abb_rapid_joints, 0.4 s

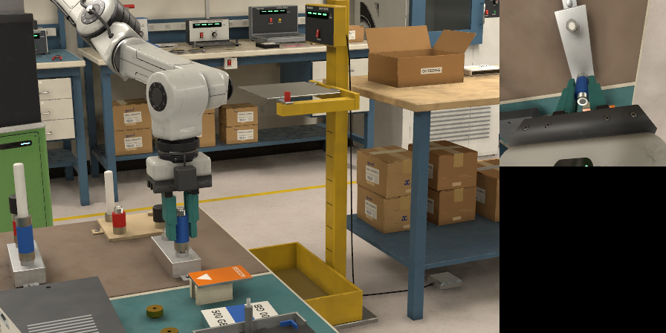R joints 10 64 -47 23 41 -80 21, 1001 -86 933, 0 0 -100, 26 97 0, 24. Torso joints 580. Base. Camera 2048 -702 1345, -79 57 -25, 59 81 -2
MoveAbsJ [10.0,63.8,-46.7,22.7,41.4,-80.2,21.4], vmax, fine, tool0;
g_MoveTo 23.9;
Set_torso [580.0];
Set_base [0.0,0.0,0.0];

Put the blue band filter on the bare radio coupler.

MoveAbsJ [8.9,65.0,-47.3,19.6,42.6,-79.1,72.6], vmax, fine, tool0;
g_MoveTo 0.0;
